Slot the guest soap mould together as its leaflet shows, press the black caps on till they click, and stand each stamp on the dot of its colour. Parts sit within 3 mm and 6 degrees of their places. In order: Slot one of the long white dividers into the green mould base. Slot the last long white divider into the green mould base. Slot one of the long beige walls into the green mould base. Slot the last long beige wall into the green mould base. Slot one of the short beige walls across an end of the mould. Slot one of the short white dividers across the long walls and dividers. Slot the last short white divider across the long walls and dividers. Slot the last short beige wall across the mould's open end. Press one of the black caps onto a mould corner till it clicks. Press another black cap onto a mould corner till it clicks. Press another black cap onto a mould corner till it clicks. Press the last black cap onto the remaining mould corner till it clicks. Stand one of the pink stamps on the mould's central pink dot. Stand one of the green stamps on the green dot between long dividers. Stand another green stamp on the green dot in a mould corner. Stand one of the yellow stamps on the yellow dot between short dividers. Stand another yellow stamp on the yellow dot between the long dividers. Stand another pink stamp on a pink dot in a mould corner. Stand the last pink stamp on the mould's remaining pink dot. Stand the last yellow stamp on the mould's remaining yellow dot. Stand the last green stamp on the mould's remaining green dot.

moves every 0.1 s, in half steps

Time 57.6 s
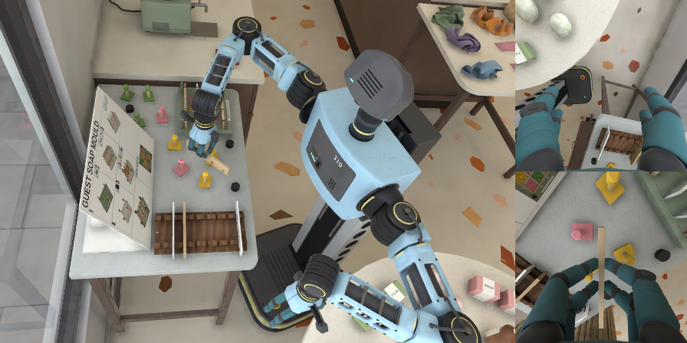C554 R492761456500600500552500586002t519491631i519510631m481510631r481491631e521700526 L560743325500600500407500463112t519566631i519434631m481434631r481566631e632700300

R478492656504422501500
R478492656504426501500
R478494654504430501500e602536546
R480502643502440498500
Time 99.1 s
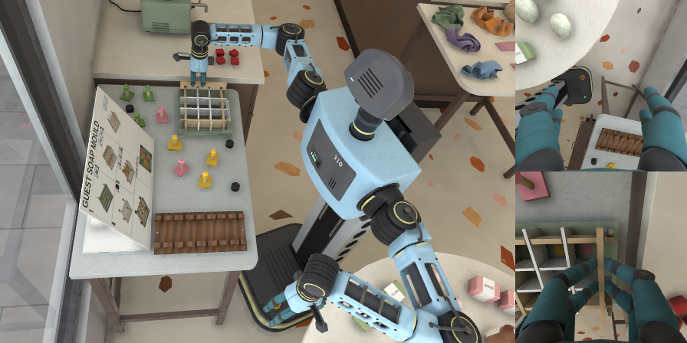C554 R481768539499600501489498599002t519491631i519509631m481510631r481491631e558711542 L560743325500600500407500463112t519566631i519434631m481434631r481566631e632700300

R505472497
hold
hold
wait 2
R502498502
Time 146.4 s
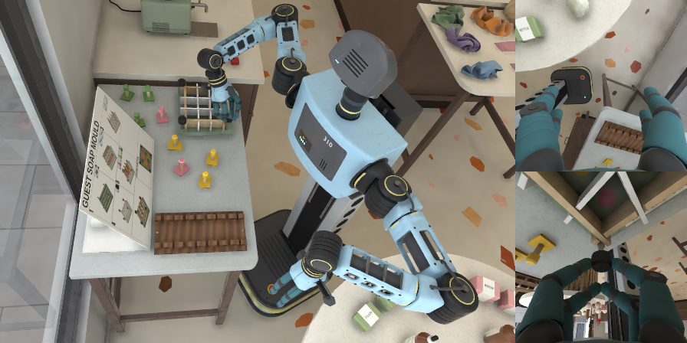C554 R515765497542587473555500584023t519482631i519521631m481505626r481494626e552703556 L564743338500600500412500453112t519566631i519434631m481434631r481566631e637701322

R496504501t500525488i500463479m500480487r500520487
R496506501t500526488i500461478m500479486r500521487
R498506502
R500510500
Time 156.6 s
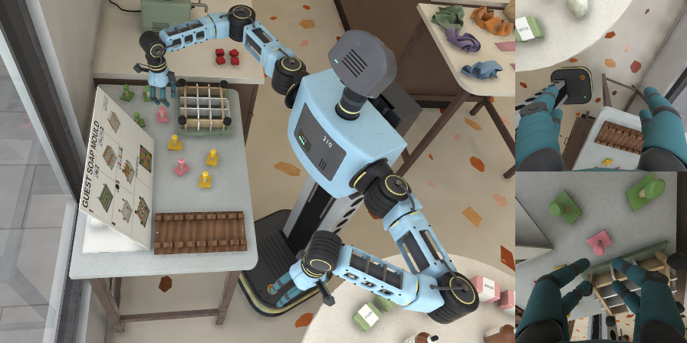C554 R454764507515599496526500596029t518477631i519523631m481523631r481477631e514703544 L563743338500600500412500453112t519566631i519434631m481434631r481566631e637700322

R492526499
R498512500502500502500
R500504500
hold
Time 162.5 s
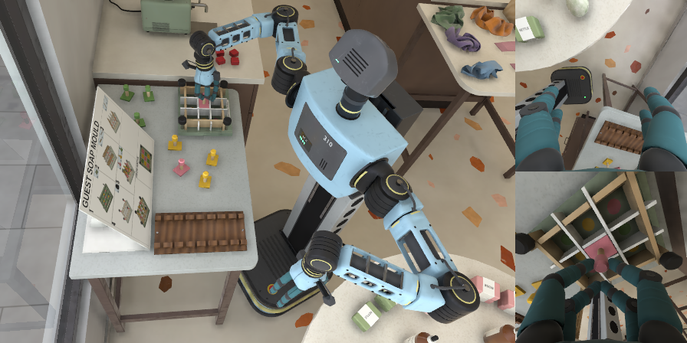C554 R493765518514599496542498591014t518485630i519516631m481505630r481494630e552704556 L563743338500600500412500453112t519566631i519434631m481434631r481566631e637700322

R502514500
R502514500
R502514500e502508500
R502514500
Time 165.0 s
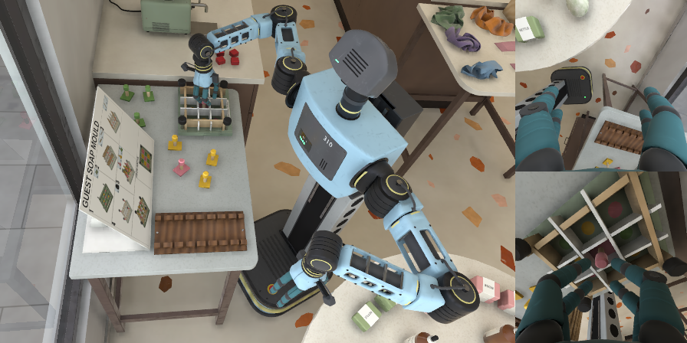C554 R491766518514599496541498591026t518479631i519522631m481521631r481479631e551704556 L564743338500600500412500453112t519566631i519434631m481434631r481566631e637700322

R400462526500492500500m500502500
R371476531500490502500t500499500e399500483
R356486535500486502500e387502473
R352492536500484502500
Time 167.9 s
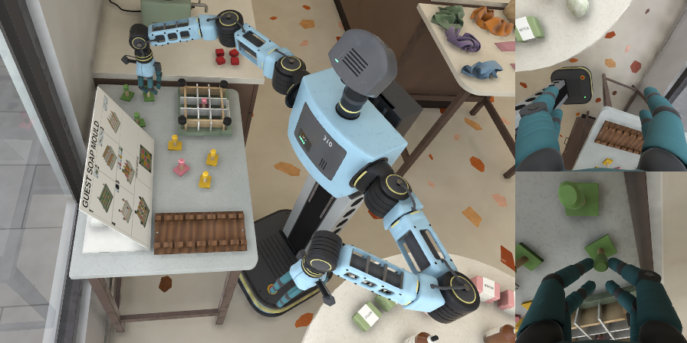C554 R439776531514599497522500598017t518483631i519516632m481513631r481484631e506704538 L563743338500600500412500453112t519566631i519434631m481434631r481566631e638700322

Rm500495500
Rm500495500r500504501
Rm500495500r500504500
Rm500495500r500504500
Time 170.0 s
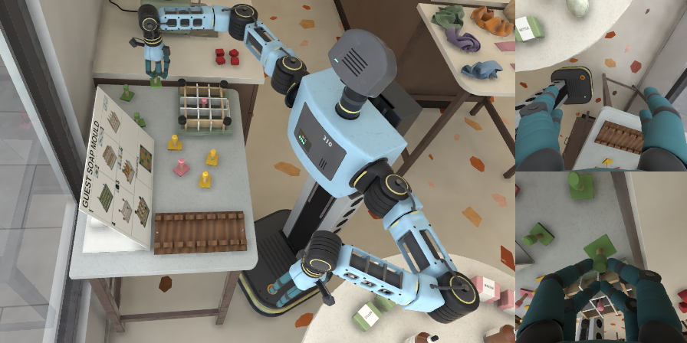C554 R450756531512599496527500596014t518484630i519514631m481504631r481493631e519702547 L563743338500600500412500453112t519566631i519434631m481434631r481566631e638700322

R646480502500514498500
R650492501499514496500
R648502499499514496500
R644508500499512496500e632496522
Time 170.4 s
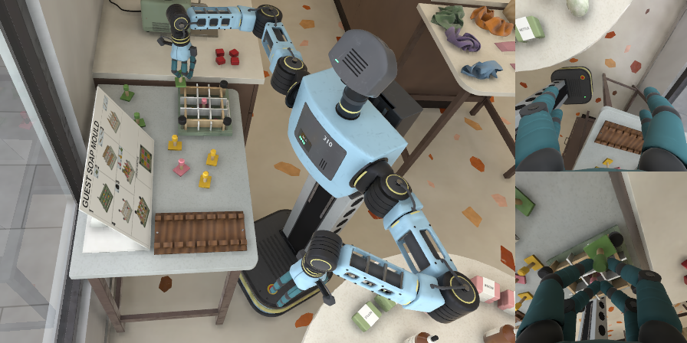C554 R473753532512599496534500594014t518484630i519514631m481504631r481493631e540705555 L563743338500600500412500453112t519566631i519434631m481434631r481566631e637700322

R624520501498510498500
R597530500498508498500
R563536500
R533536499
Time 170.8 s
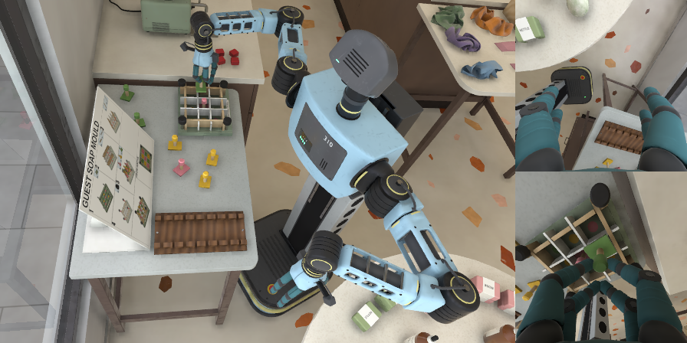C554 R490758532512599495539500592014t518484630i519514631m481504631r481493631e557704556 L564743338500600500412500453112t519566631i519434631m481434631r481566631e637700322

R512526500
hold
hold
hold
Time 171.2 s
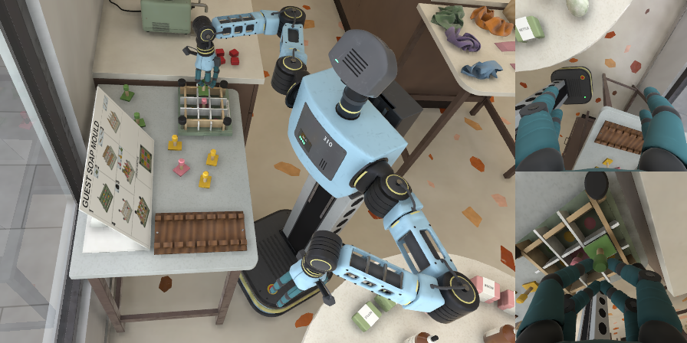C554 R491761532513599495539500592014t518484630i519514631m481504631r481493631e558704556 L563743338500600500412500453112t519566631i519434631m481434631r481566631e637700322

hold
R502502500
R502506500502502498500
R500510500503504496500
R500512500
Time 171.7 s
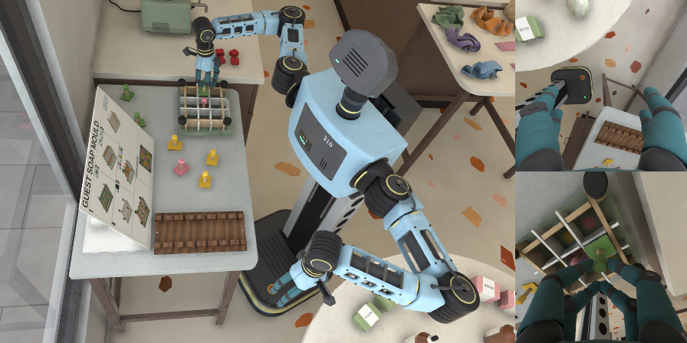C554 R492762532513599495540499592014t518484630i519514631m481504631r481493631e557704556 L564743338500600500412500453112t519566631i519434631m481434631r481566631e637700322

R500512500
R502512500
R502512500
R502514500
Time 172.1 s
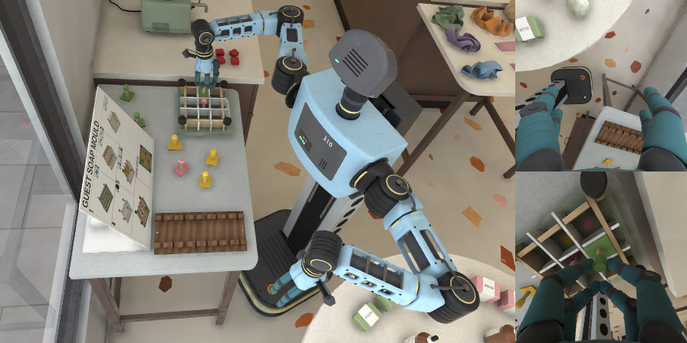C554 R491764532514599496541498591014t518484630i519514631m481504631r481493631e556704556 L563743338500600500412500453112t519566631i519434631m481434631r481566631e637700322

R502514500
R502514500
R502512500e502506500
R502514500e502506500
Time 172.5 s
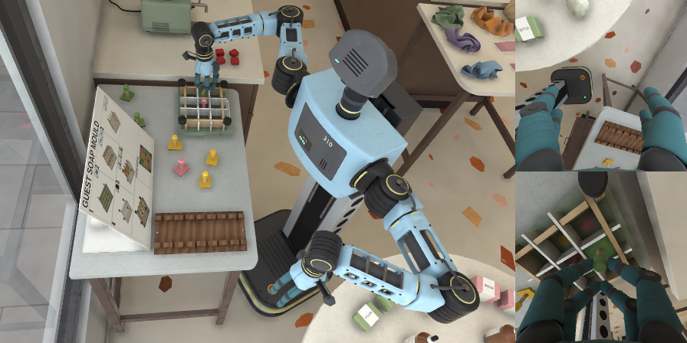C554 R491766532514599496541498591014t518484630i519514631m481504631r481493631e556704556 L563743338500600500412500453112t519566631i519434631m481434631r481566631e637700322

R502514500e502504500
R502514500e500504500
R502512500
R502514500
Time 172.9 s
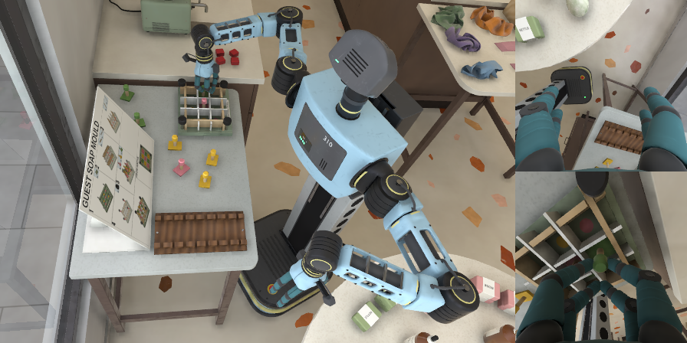C554 R491769532514599496541498591014t518484630i519514631m481504631r481493631e556705556 L563743338500600500412500453112t519566631i519434631m481434631r481566631e637700322

R502514498
R502514500
R500512500
hold
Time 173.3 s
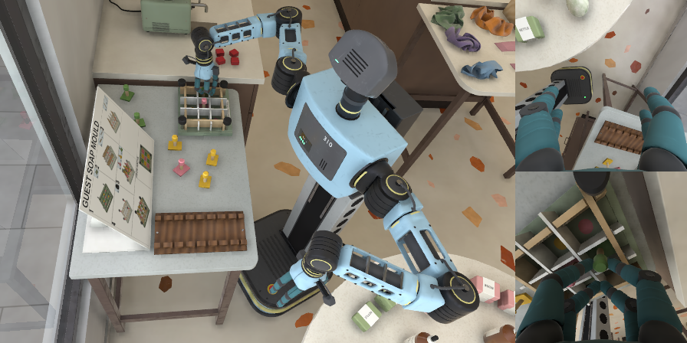C554 R491771532514599496541498591014t518484630i519514631m481504631r481493631e556705556 L563743338500600500412500453112t519566631i519434631m481434631r481566631e637700322

hold
R502502500
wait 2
R502500500t500507498i500487495m500486493r500513494
Rt500502499i500496498m500496498r500504498
Rt500499500i500501500m500501500r500499500
Rt500497500i500503500m500504500r500497500
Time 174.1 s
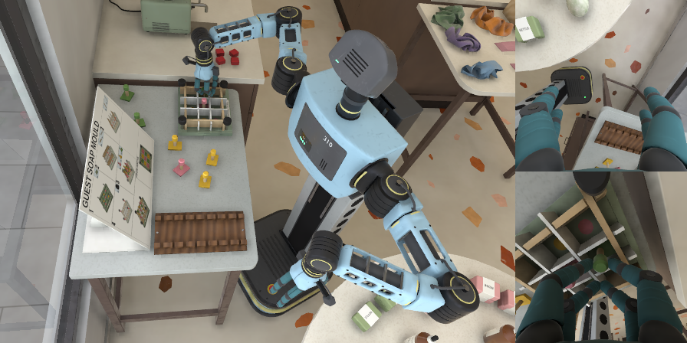C554 R491772532514599496541498591017t518483630i519516631m481505631r481492631e556705556 L564743338500600500412500453112t519566631i519434631m481434631r481566631e637700322

Rt500495500i500505500m500506500r500494500
Rt500493501i500507500m500514500r500489500
R502498500t500495501i500504500m500513500
Rt500500501i500501500r500492500
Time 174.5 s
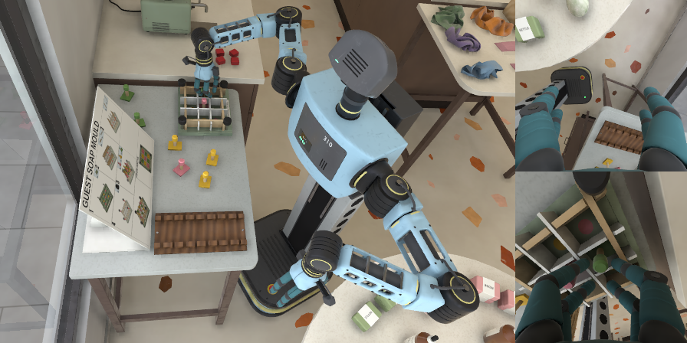C554 R491772532514599496541498591029t518477631i519522631m481517631r481482631e556705556 L563743338500600500412500453112t519566631i519434631m481434631r481566631e637700322

R500486500t500503500
R498464498
R480446486500508500500t500499500i500501500m500503500r500497500
R449440467500522500500e447504499
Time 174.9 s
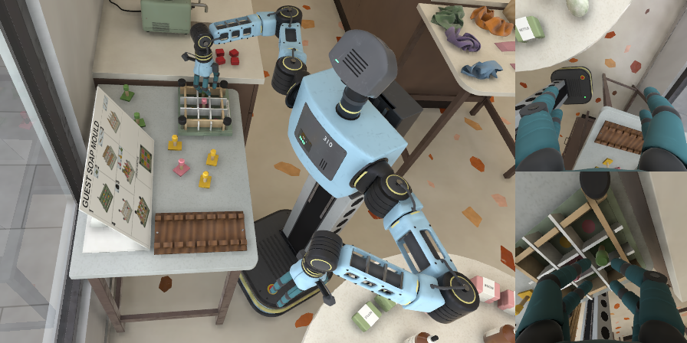C554 R490766531514599496542498591026t518479631i519521631m481521631r481479631e555704556 L564743338500600500412500453112t519566631i519434631m481434631r481566631e637700322

R414450447500544500500e408506495
R388468432500562502500e385504487
R375484424500578502500e374498477
R373494422500584502500
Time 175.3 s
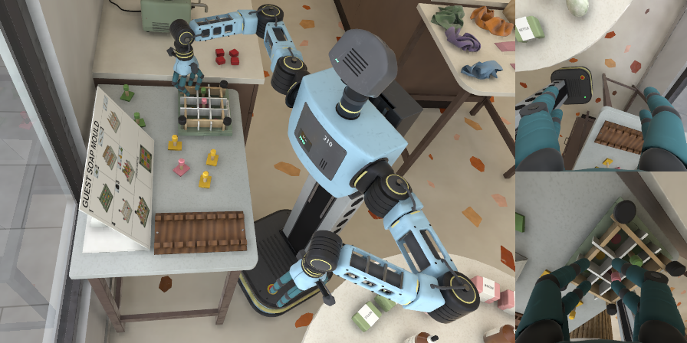C554 R472761520512599491571498571028t518477631i519522631m481523631r481477631e539705555 L563743338500600500412500453112t519566631i519434631m481434631r481566631e637700322

R375496422500588502500
R375498422499590504500
R375500422499590504500
R374502420499588504500
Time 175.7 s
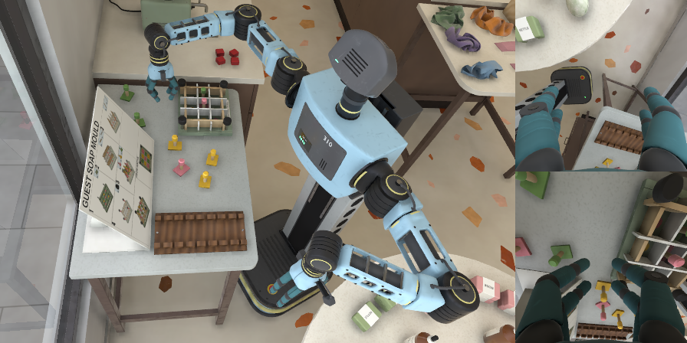C554 R451761508506599487596498528028t518477631i519522631m481523631r481477631e519703547 L563743338500600500412500453112t519566631i519434631m481434631r481566631e637700322

R379508423501580504500
R390516431501568504500
R418526448501550504500
R449534467501530504500
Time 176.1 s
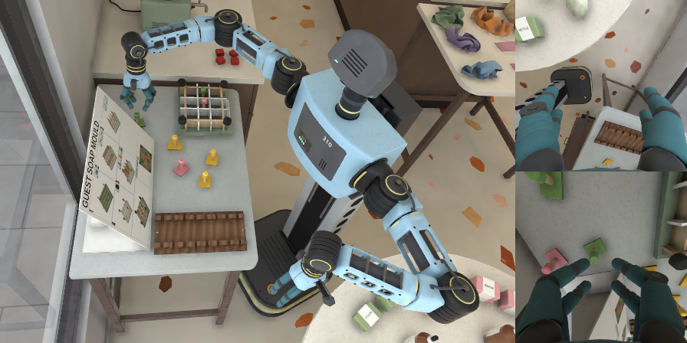C554 R433764497501599486600498492028t518477631i519522631m481523631r481477631e504703536 L563743338500600500412500453112t519566631i519434631m481434631r481566631e638700322

R476532486
R490522496
hold
hold
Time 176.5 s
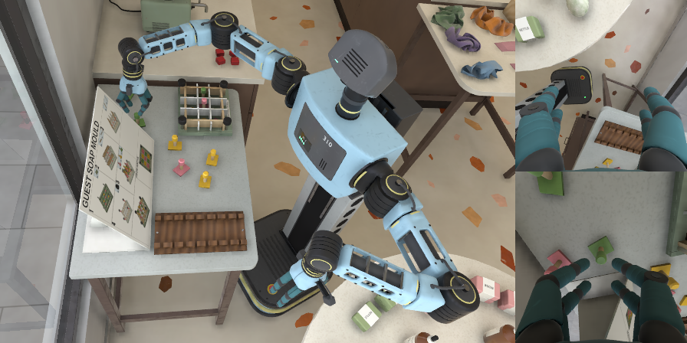C554 R431767496499599487599499488028t518477631i519522631m481523631r481477631e502704533 L564743338500600500412500453112t519566631i519434631m481434631r481566631e638700322

R502500500500500502500
hold
hold
R503510494
R502524488
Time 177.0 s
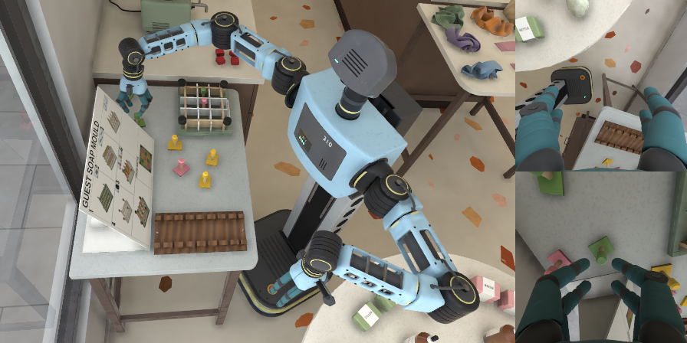C554 R431768495498599486599500488028t518477631i519522631m481523631r481477631e502704533 L563743338500600500412500453112t519566631i519434631m481434631r481566631e638700322

R501536484
R501538484
R502534488500498500500
R502526490t500505500i500496500m500494500r500505500
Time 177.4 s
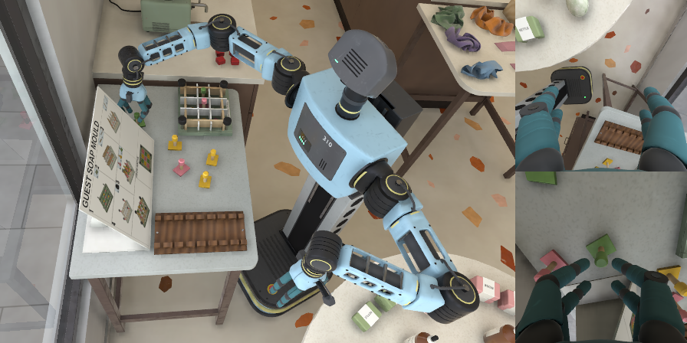C554 R431774493499599486599500488028t518477631i519522631m481523631r481477631e500705531 L563743338500600500412500453112t519566631i519434631m481434631r481566631e638700322

R503516496
R502510498t500505500i500496500r500505500e498496498
Rt500505500i500496500m500494500r500505500e498494498
Rt500505500i500496500m500494500r500505500
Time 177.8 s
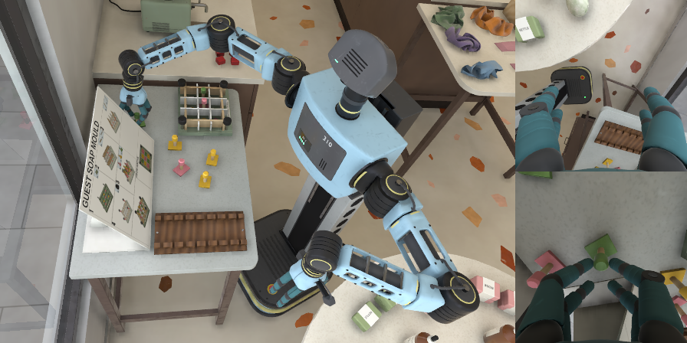C554 R431776492499599486599500489019t518483631i519518631m481517631r481483631e500705531 L563743338500600500412500453112t519566631i519434631m481434631r481566631e638700322

Rt500505500i500496500m500494500r500505500
Rt500499500i500501500m500494500r500505500
Rm500494500r500505500
Rt500499499m500494500r500505500
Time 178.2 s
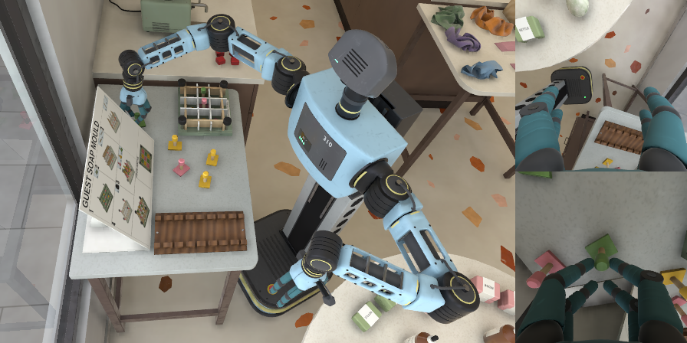C554 R431776492499599486599500489018t518483632i519518631m481510631r481488631e500705531 L563743338500600500412500453112t519566631i519434631m481434631r481566631e638700322

Rm500494500r500505500
Rr500505500
Rm500499499r500503500
Rt500505499i500492498m500492496r500507497
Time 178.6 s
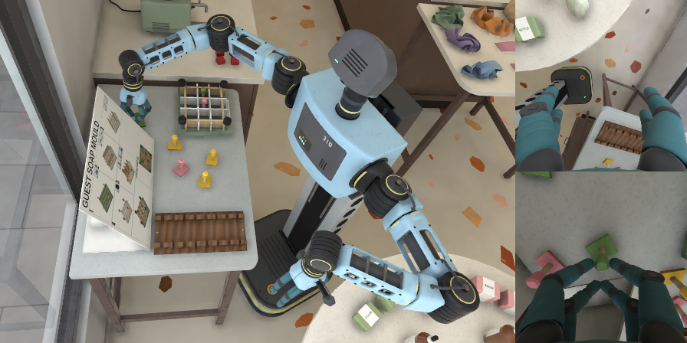C554 R431776492499599486599500489019t518483631i519519631m481506632r481492632e500705531 L563743338500600500412500453112t519566631i519434631m481434631r481566631e638700322

Rt500510497i500484495m500485492r500514493
Rt500513495i500480492m500480489r500519489
R502486500r500518490
R504466501t500512495r500518490
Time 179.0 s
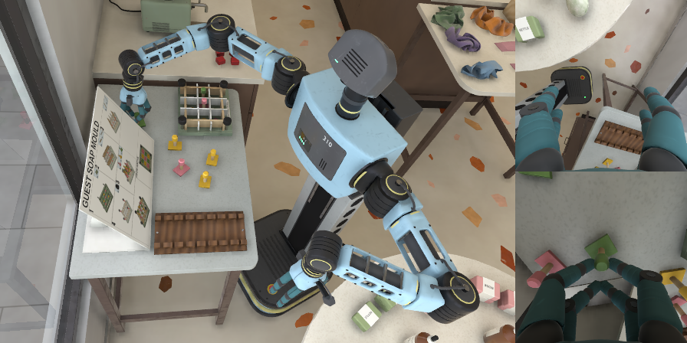C554 R431775492499599486599500489014t518486630i519516631m481504631r481494631e500705531 L563743338500600500412500453112t519566631i519434631m481434631r481566631e638700322

R507436505500492500500i500481492
R516406513500476500500
R537394531500454500500
R564398553500432500500
